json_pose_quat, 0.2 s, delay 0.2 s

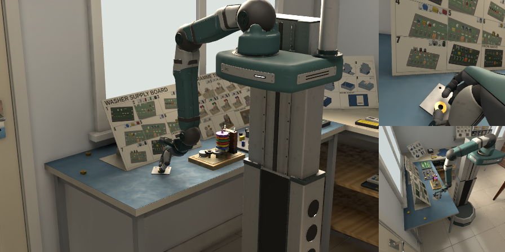R 58 -483 794, 38 -27 -89, -59 -81 0, 15, tips 17 25 106, 17 68 108, 6 43 74. Base. Camera 1310 1121 1625, -63 -72 -31, -75 66 -1
{"arm": {"position": [0.058, -0.483, 0.794], "rotation": [0.072, 0.923, -0.300, 0.228], "gripper": 0.015, "thumb": [0.017, 0.025, 0.106], "index": [0.017, 0.068, 0.108], "middle": [0.006, 0.043, 0.074]}, "base": [0.000, 0.000, 0.000]}

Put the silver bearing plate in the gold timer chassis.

{"arm": {"position": [0.058, -0.483, 0.780], "thumb": [0.018, 0.026, 0.106], "index": [0.017, 0.069, 0.108], "middle": [0.007, 0.044, 0.074]}}
